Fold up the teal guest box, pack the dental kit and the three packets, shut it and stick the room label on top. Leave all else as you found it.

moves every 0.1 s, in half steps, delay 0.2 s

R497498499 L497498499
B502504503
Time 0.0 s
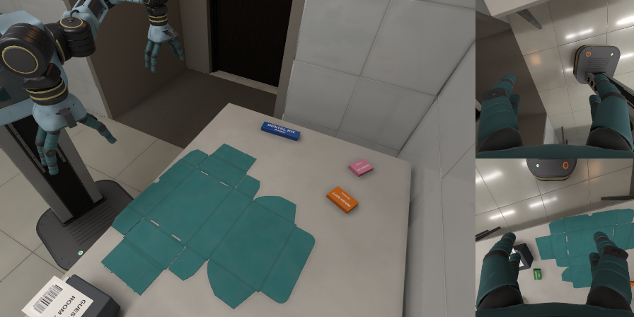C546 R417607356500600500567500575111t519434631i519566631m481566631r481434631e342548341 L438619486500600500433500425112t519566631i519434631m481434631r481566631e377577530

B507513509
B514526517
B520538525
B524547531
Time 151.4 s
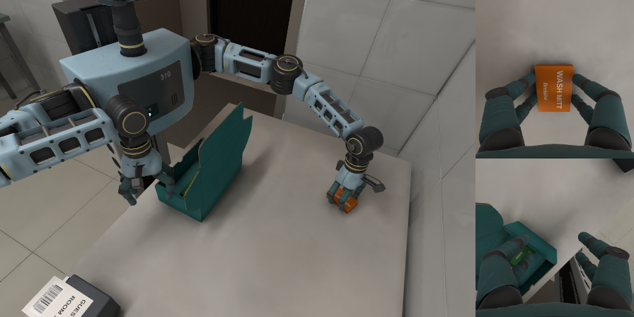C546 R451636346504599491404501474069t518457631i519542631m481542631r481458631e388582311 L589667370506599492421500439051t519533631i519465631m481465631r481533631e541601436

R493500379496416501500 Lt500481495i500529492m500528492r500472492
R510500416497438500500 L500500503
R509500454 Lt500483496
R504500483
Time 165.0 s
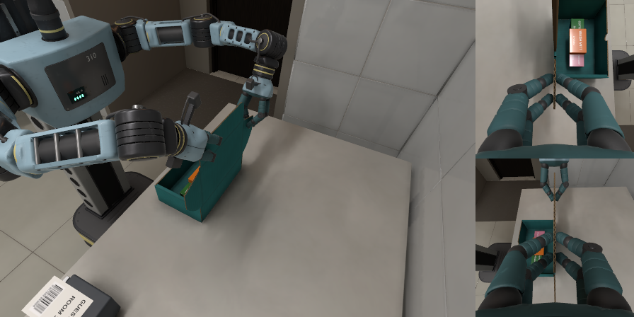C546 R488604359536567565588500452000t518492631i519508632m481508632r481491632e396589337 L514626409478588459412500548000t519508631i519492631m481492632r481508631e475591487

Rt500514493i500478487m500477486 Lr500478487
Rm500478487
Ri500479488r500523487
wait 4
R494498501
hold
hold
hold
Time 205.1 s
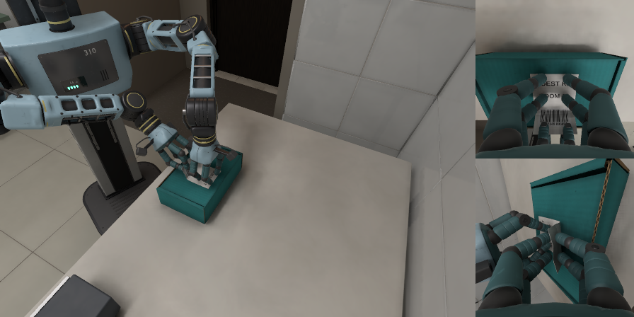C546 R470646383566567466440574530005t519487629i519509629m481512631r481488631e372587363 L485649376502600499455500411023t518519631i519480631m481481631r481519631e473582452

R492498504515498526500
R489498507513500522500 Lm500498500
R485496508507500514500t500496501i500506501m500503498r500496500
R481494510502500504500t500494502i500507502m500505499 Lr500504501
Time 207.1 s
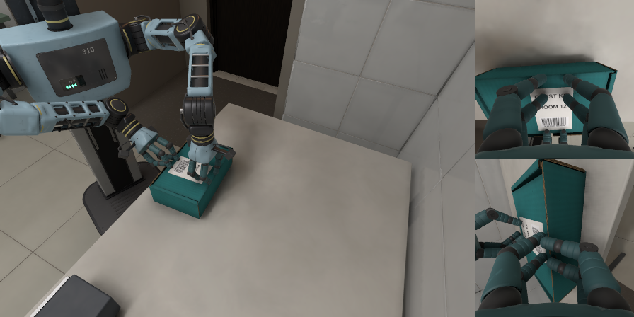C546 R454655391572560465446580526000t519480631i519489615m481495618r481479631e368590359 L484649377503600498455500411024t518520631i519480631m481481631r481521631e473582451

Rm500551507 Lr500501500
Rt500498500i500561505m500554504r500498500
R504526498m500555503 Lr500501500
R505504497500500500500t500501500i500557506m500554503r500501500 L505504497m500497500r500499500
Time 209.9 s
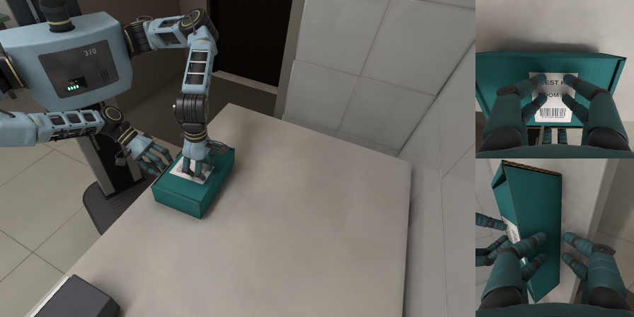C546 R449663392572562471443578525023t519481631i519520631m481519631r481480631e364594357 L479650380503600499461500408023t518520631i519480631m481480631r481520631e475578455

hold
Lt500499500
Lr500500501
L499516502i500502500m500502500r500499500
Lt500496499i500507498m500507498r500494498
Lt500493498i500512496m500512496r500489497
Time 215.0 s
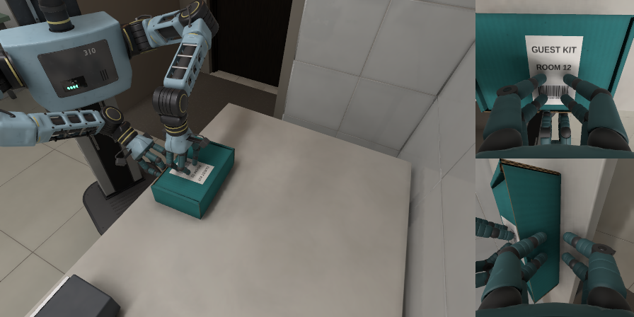C546 R449663393572562471443578525023t519480631i519520631m481519631r481480631e365595357 L468650385506600497461500408023t518520631i519480631m481481631r481518631e475574459

R484474510499502502500 L502480507t500508500i500492499m500492500r500509500
R475438508502502510500t500502500 L509442523t500514500i500486500m500483500r500518500
R465402502506500518500t501494500i500509500m500510500r500491500 L518410550e508456562
R450392479509500523500t501489500i500514500m500515500r500485500 L529408587m500490499r500511499e519456595
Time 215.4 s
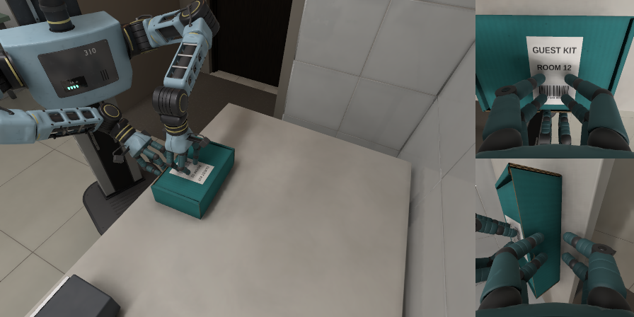C546 R447660393572562470443578525027t518477631i519520631m481519631r481481631e365593357 L468649385507600498461500408031t518524631i519477631m481478632r481521632e475573459

R439398451509500523500 L538426616m500497499e526468618
R431410424509500523500 L544444634r500501500
R427420407510500522500 L548456642
R424424397509500521500e357470490 L548460645
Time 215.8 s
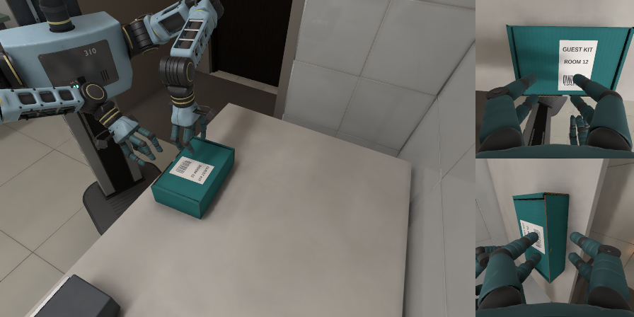C546 R439644389564572472434570528048t519467632i519532631m481532631r481468631e354581355 L473635399508600496461499408052t518534631i519466631m481466631r481534631e478567473

R430432407509500518500e375482497 L543464633e520542632
R451454438 L528476591
R473476467505500507500 L514488548
R490492487502500504500
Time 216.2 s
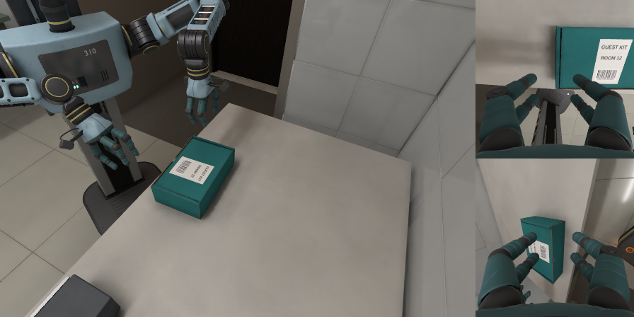C546 R427632373556579476427561531051t519466631i519534631m481534631r481466631e332575352 L481628421507600495461498408052t518534631i519466631m481466631r481534631e482569498

hold
hold
hold
hold
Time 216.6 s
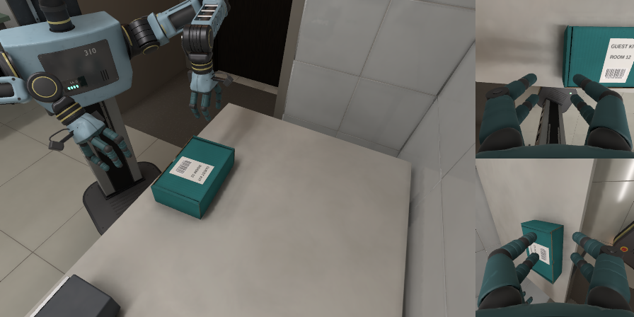C546 R425631370554581477425559532051t519466631i519534631m481534631r481466631e326575352 L482628425507600497461500408052t518534631i519466631m481466631r481534631e483572503

hold
R497500500
hold
R496500502
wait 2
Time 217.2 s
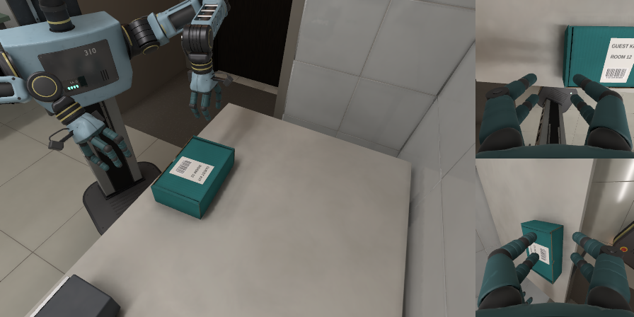C546 R425631371554581477425559532051t519466631i519534631m481534631r481466631e326575352 L482628425507600497461500408052t518534631i519466631m481466631r481534631e483572503

hold
hold
hold
hold
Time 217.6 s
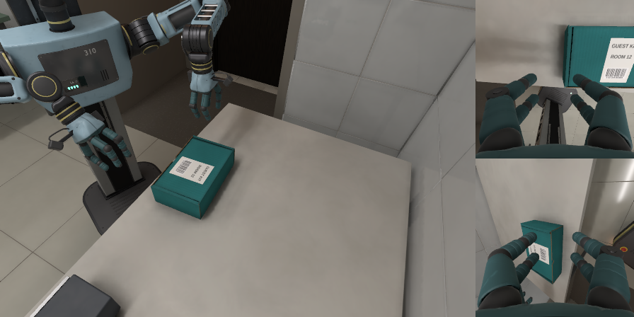C546 R425631371554581477425559532051t519466631i519534631m481534631r481466631e326575352 L482628425507600497461500408052t518534631i519466631m481466631r481534631e483572503

hold
hold
hold
hold
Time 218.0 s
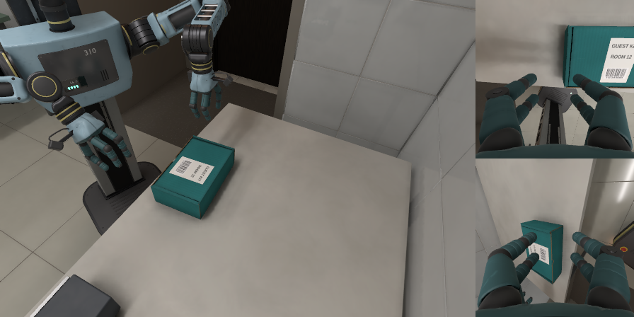C546 R425631371554581477425559532051t519466631i519534631m481534631r481466631e326575352 L482628425507600497461500408052t518534631i519466631m481466631r481534631e483572503

done
